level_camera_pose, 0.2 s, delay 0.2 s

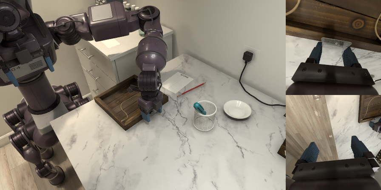R -363 335 519, 0 100 0, 81 0 59, 94. L -29 662 633, 1 100 0, 74 0 68, 60. Camera 694, -7 66 75, 99 10 0
R409584380500600500581500559094 L493666408501600500574500568060

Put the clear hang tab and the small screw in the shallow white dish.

L493665408501600500574500568057
